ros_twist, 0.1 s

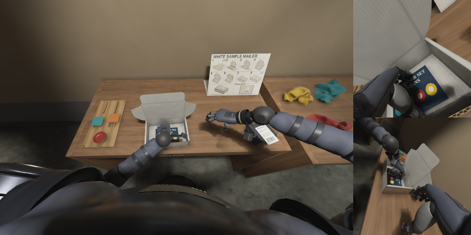R 441 -150 172, 5 13 -99, 36 92 14, 72, tips 15 3 124, 21 90 126, 4 90 126, -12 92 121, -27 93 108. L 424 111 16, 1 0 -100, -97 -24 -1, 96, tips 15 13 123, 21 -105 124, 4 -103 125, -12 -103 122, -28 -98 106. Base. Head 8 57. Camera 119 9 720, 53 8 -84, 14 -99 0

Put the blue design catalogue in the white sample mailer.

right_twist: {linear: {x: 0.000, y: 0.000, z: 0.000}, angular: {x: 0.00, y: 0.00, z: 0.00}}
right_gripper: {position: 0.072}
right_thumb: {thumb_x: 0.000, thumb_y: 0.000, thumb_z: 0.000}
right_index: {index_x: 0.000, index_y: 0.000, index_z: 0.000}
right_middle: {middle_x: 0.000, middle_y: 0.000, middle_z: 0.000}
right_ring: {ring_x: 0.000, ring_y: 0.000, ring_z: 0.000}
right_little: {little_x: 0.000, little_y: 0.000, little_z: 0.000}
left_twist: {linear: {x: 0.000, y: 0.000, z: 0.000}, angular: {x: 0.00, y: 0.00, z: 0.00}}
left_gripper: {position: 0.089}
left_thumb: {thumb_x: 0.005, thumb_y: 0.106, thumb_z: -0.020}
left_index: {index_x: 0.000, index_y: -0.050, index_z: -0.010}
left_middle: {middle_x: 0.000, middle_y: -0.035, middle_z: -0.001}
left_ring: {ring_x: 0.000, ring_y: -0.020, ring_z: -0.005}
left_little: {little_x: 0.000, little_y: 0.000, little_z: 0.000}
cmd_vel: {linear: {x: 0.000, y: 0.000}, angular: {z: 0.00}}
head: {pan: 0.00, tilt: 0.00}
